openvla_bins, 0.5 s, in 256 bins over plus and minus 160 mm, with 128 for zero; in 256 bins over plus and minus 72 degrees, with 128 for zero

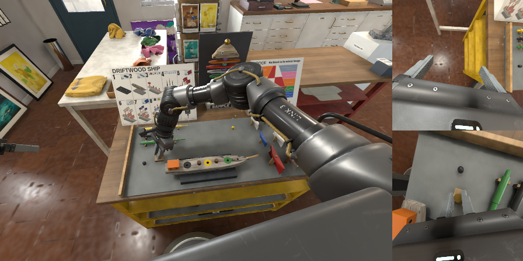R -171 108 691, -32 78 54, -60 -61 52, 18. L -613 59 531, 5 18 98, 100 6 -6, 110. Base. Camera 1448, 0 -64 -76

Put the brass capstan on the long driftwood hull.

165 105 95 128 128 128 3 128 128 128 128 128 128 255 128 128 128
